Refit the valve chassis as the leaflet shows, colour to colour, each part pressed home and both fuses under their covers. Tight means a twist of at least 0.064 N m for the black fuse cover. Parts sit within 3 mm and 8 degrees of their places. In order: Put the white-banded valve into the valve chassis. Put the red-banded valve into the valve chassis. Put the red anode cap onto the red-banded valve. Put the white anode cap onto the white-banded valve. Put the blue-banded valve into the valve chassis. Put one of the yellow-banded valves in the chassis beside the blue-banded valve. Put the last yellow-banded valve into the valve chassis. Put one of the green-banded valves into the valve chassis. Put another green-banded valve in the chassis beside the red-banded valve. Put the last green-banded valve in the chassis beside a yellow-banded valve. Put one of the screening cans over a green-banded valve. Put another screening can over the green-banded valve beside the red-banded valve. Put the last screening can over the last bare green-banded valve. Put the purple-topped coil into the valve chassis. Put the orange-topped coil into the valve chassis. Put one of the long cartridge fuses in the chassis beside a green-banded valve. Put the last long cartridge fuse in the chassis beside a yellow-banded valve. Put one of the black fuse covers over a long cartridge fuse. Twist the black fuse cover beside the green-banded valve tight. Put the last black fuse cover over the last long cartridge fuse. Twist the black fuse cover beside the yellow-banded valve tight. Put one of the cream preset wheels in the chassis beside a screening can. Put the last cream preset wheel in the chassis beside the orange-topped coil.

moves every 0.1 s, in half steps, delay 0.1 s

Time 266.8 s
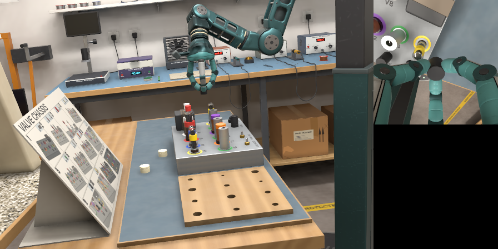C515 R510563611499600500500500600017t500483651i515509652m486508651e568533637

R585518468499476498500
R561524477499474498500
R537530486499470498500
R519536492499468498500
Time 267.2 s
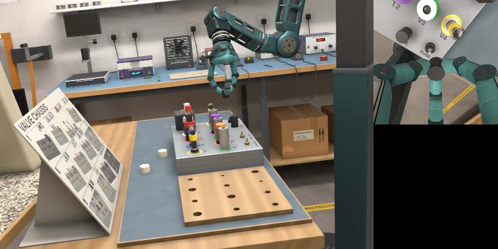C515 R526567605499600500481500598017t500483651i515509652m486508651e581537636

R512538496500468497500
R506538498502476499500
R502534499500486500500t500510496i484491491m515493492
R500522500m515493492
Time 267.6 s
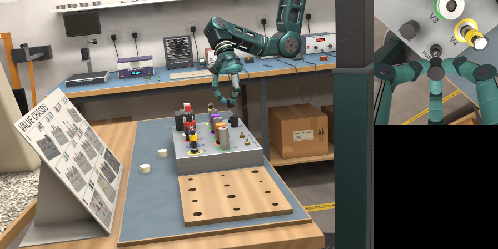C515 R528574604500600500462500593017t500483651i515509652m486508651e583537636

Rm515493492
Rm515493492
Rm515493492
R500500500m515493492
R500510500m515493492
